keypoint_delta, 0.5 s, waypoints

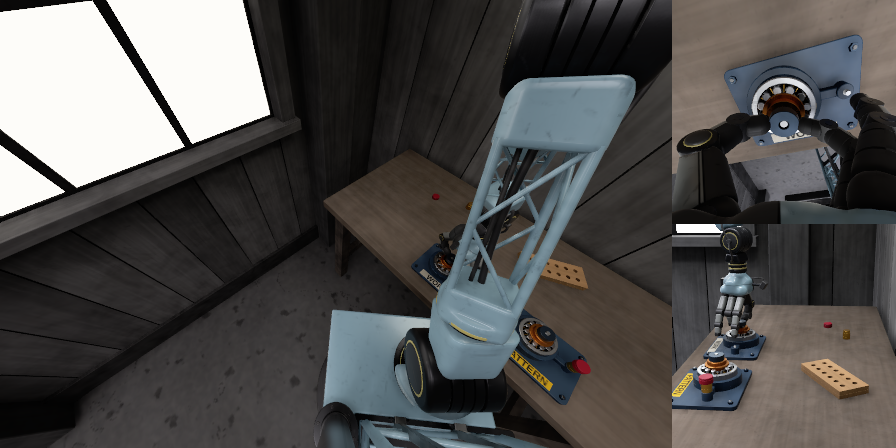R 427 749 380, 0 100 0, 38 0 -92, 32, tips 0 -29 157, 30 94 176, 0 27 160, -30 94 176. Base. Camera 1689, 0 81 58, 100 0 0

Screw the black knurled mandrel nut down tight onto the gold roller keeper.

R500500502541500480456500516t500507497i500500500m500486494r500500500 B500500500
